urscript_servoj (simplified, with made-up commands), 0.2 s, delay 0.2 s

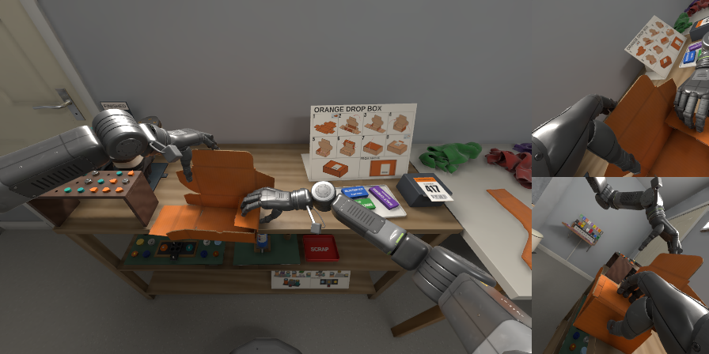R joints 47 27 -60 80 121 -45 -77, 470 39 874, 3 60 -80, 5 80 60, 52, tips 15 14 125, 21 81 126, 4 82 125, -12 77 122, -28 78 109. L joints 84 57 -78 109 68 -49 25, 536 179 1039, 20 -13 -97, -83 51 -24, 96, tips 16 12 123, 21 -106 124, 4 -106 126, -12 -107 122, -28 -105 102. Torso joints 311. Base. Head 0 42. Camera 89 1 1407, 72 0 -69, 0 -100 0
right: servoj([0.8287, 0.4743, -1.0549, 1.3906, 2.1111, -0.7895, -1.3364])
right: rq_move(116)
right: set_thumb([0.015, 0.014, 0.125])
right: set_index([0.021, 0.081, 0.126])
right: set_middle([0.004, 0.082, 0.125])
right: set_ring([-0.012, 0.077, 0.122])
right: set_little([-0.028, 0.078, 0.109])
left: servoj([1.4627, 1.0012, -1.3574, 1.8938, 1.1930, -0.8554, 0.4439])
left: rq_move(0)
left: set_thumb([0.016, 0.012, 0.123])
left: set_index([0.021, -0.106, 0.124])
left: set_middle([0.004, -0.106, 0.126])
left: set_ring([-0.012, -0.107, 0.122])
left: set_little([-0.028, -0.105, 0.102])
set_torso([0.311])
set_base([0.000, 0.000, 0.0000])
set_head([0.0019, 0.7315])

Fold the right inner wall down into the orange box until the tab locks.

right: servoj([0.9317, 0.4793, -1.1864, 1.4118, 2.0145, -0.7401, -1.1853])
right: rq_move(143)
right: set_thumb([0.015, 0.022, 0.124])
right: set_index([0.021, 0.076, 0.125])
right: set_middle([0.004, 0.080, 0.125])
right: set_little([-0.028, 0.077, 0.109])
left: servoj([1.4622, 1.0005, -1.3576, 1.8924, 1.1935, -0.8547, 0.4427])
left: set_thumb([0.016, 0.013, 0.123])
left: set_index([0.021, -0.105, 0.124])
set_base([0.000, 0.000, -0.0001])
